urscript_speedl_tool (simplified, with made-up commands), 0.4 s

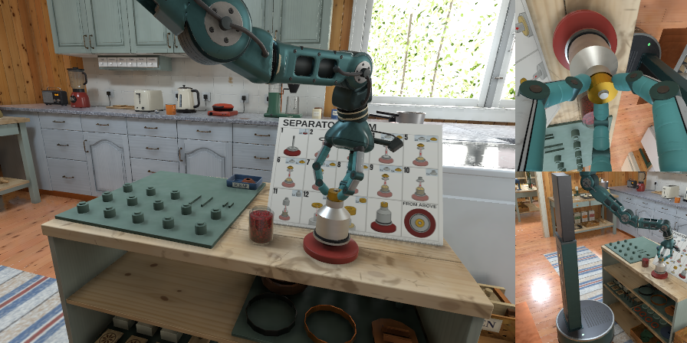R 172 202 563, -19 96 -19, -66 -27 -70, 26, tips 0 -21 151, 19 11 152, -18 10 152. Base. Camera 340, 1 28 96, 100 -3 0

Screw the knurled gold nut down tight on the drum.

speedl(in_tool([0.001, -0.002, 0.000, 0.00, -0.08, 0.29]), a=5)
rq_move(236)
set_thumb([0.000, -0.001, 0.004])
set_index([0.000, 0.000, 0.000])
set_middle([0.000, 0.000, 0.000])
set_base([0.000, 0.000, 0.000])
